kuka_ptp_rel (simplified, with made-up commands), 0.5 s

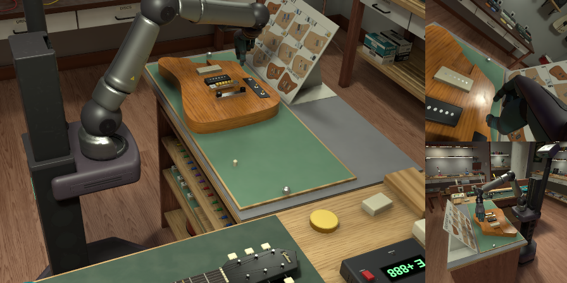R joints -4 32 6 74 36 63 -84, 589 196 968, 2 2 -100, 19 98 2, 16, tips 15 25 124, 15 69 126, 7 43 74, -10 40 66, -22 39 60. Torso joints 558. Base. Camera -184 -1321 1831, 33 74 -58, 92 -39 2

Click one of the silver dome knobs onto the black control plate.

PTP_REL {A1 -22.66, A2 3.01, A3 -9.28, A4 -1.54, A5 -7.64, A6 -17.09, A7 33.71}
GRIP(16.8)
